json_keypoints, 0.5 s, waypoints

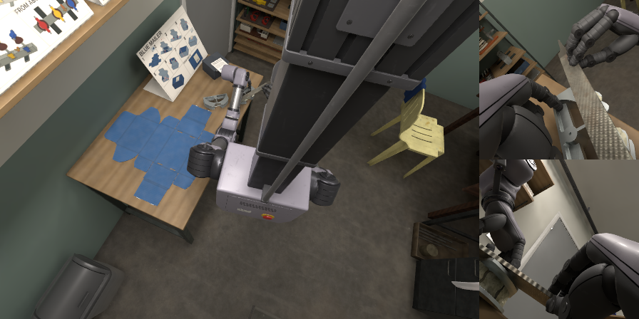R 697 44 856, 60 79 -10, 6 8 100, 0, tips 16 39 124, 21 54 125, 5 54 125, -11 54 121, -29 50 109. L 650 166 855, 1 0 -100, -85 53 -1, 55, tips 16 -1 125, 25 -98 126, 5 -43 74, -11 -40 66, -27 -37 60. Base. Camera -300 98 1940, 43 -1 -90, 20 -97 10
{"right": {"points": [625.2, -50.7, 867.7, 696.8, 43.7, 846.1, 697.9, 45.3, 866.0], "thumb": [15.9, 39.3, 123.8], "index": [21.0, 53.8, 125.4], "middle": [5.0, 53.8, 124.5], "ring": [-11.4, 53.9, 121.3], "little": [-28.6, 49.6, 109.4]}, "left": {"points": [648.9, 165.9, 975.1, 617.8, 185.4, 854.8, 681.5, 145.9, 855.3], "thumb": [16.5, -0.5, 124.7], "index": [25.2, -97.8, 125.9], "middle": [5.0, -43.1, 74.3], "ring": [-11.3, -40.0, 65.8], "little": [-27.0, -37.3, 59.6]}, "base": [0.0, 0.0, 0.000]}

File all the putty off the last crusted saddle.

{"right": {"points": [588.8, -24.8, 866.9, 660.2, 69.6, 844.9, 661.4, 71.2, 864.8], "thumb": [22.4, 74.5, 103.8], "index": [19.0, 34.0, 115.7], "middle": [5.0, 40.0, 116.9], "ring": [-11.5, 50.9, 120.3], "little": [-28.8, 50.0, 109.4]}, "left": {"points": [644.8, 166.0, 965.2, 603.4, 192.2, 844.1, 690.8, 137.2, 846.4], "thumb": [12.2, 16.2, 120.5], "index": [28.1, -121.6, 116.0], "middle": [5.0, -43.1, 74.4], "ring": [-11.4, -40.0, 65.9], "little": [-27.2, -37.6, 59.1]}, "base": [0.1, 0.0, 0.000]}
